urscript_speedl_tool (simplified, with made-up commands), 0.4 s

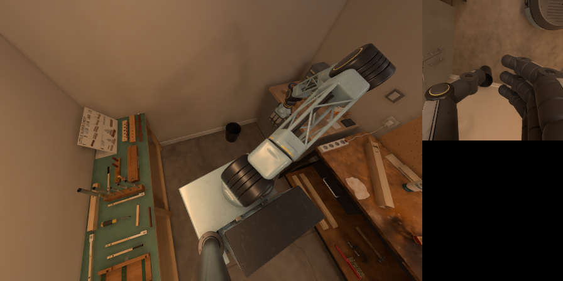R 535 902 714, 0 100 0, -88 0 -47, 24, tips 0 -25 176, 30 23 178, 0 23 178, -30 23 178. Base. Camera 1228, 0 86 51, 100 0 0

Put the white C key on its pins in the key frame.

speedl(in_tool([-0.002, 0.001, 0.002, 0.00, 0.00, 0.00]), a=5)
rq_move(214)
set_thumb([0.000, 0.000, 0.000])
set_index([0.000, 0.000, 0.000])
set_middle([0.000, 0.000, 0.000])
set_ring([0.000, 0.000, 0.000])
set_base([0.000, 0.000, 0.531])
